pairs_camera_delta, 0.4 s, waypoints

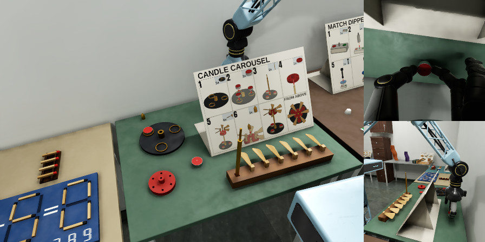R 232 -130 1050, 10 76 64, -93 30 -22, 32, tips 0 -29 175, 30 104 172, 0 27 178, -30 104 172. Camera 653, -10 -76 -64

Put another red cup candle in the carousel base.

position x=-99 y=+31 z=-34 rotation rx=+1.4 ry=+13.4 rz=+11.3 grip=-14 thumb thumb_x=+0 thumb_y=+11 thumb_z=-4 index index_x=+0 index_y=-5 index_z=+3 middle middle_x=+0 middle_y=-17 middle_z=-6 ring ring_x=+0 ring_y=-5 ring_z=+3
